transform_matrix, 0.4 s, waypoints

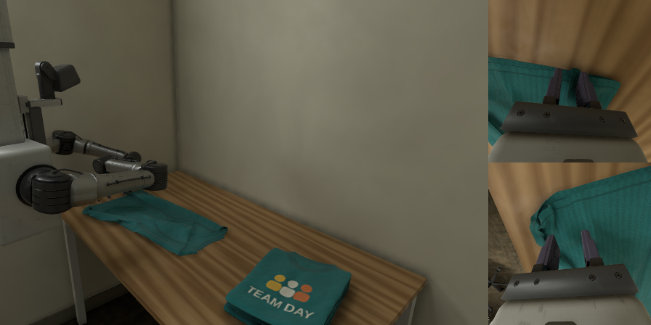R 406 167 77, 3 31 -95, 100 -8 0, 39. L 574 235 38, -10 28 -95, 99 -5 -12, 26. Base. Camera -346 -1194 690, 77 57 -29, 60 -80 3
right matrix: 0.079 0.996 0.030 0.406 0.947 -0.085 0.310 0.167 0.311 0.004 -0.950 0.077; gripper: 0.039
left matrix: 0.083 0.992 -0.099 0.574 0.958 -0.053 0.281 0.235 0.274 -0.118 -0.955 0.038; gripper: 0.026
base: 0.000 0.000 0.000

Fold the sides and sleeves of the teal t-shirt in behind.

right matrix: 0.079 0.996 0.031 0.407 0.947 -0.085 0.310 0.167 0.311 0.004 -0.950 0.077
left matrix: 0.094 0.991 -0.094 0.637 0.991 -0.085 0.099 0.214 0.090 -0.103 -0.991 0.112
